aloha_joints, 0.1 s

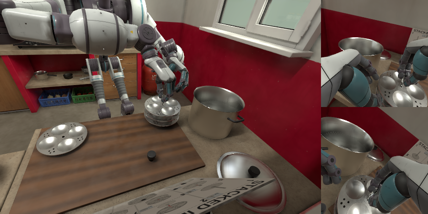R joints 120 27 -96 114 48 -77 83, 698 82 142, 4 1 -100, 98 18 4, 7, tips 22 43 153, 34 70 155, 9 70 154. L joints 38 44 -16 140 21 -74 87, 630 177 136, 38 -56 -74, -87 -49 -8, 37, tips 21 -29 154, 33 -86 155, 9 -87 155. Torso joints 408. Base. Camera 1163 -236 480, -68 45 -58, 50 86 8
[0.664, 0.767, -0.271, 2.437, 0.372, -1.286, 1.524, 0.31, 0.021, -0.029, 0.154, 0.033, -0.086, 0.155, 0.009, -0.087, 0.155, 2.087, 0.478, -1.681, 1.989, 0.844, -1.336, 1.453, 0.06, 0.022, 0.043, 0.153, 0.034, 0.070, 0.155, 0.009, 0.070, 0.154, 0.408, 0.000, 0.000, 0.000]

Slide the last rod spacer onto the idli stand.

[0.667, 0.767, -0.270, 2.439, 0.374, -1.289, 1.524, 0.31, 0.022, -0.030, 0.154, 0.033, -0.086, 0.155, 0.009, -0.087, 0.155, 2.075, 0.474, -1.707, 1.984, 0.818, -1.318, 1.469, 0.00, 0.023, 0.052, 0.150, 0.033, 0.065, 0.153, 0.009, 0.067, 0.153, 0.406, 0.000, 0.000, 0.000]
